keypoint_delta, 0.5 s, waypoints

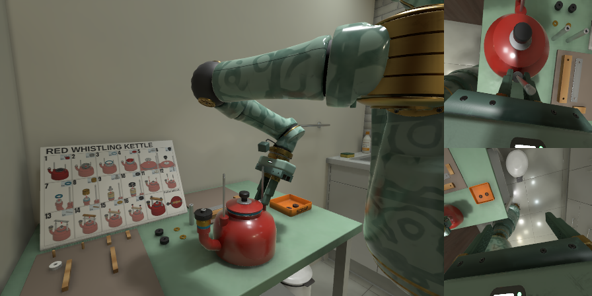R 500 -66 825, -2 100 2, 84 1 54, 110. L 116 223 557, -39 90 -20, -45 0 89, 22. Base. Camera 345, 0 13 99, 100 0 0

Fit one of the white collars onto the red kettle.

R500500500 L499500500496501509506501490 B500500500
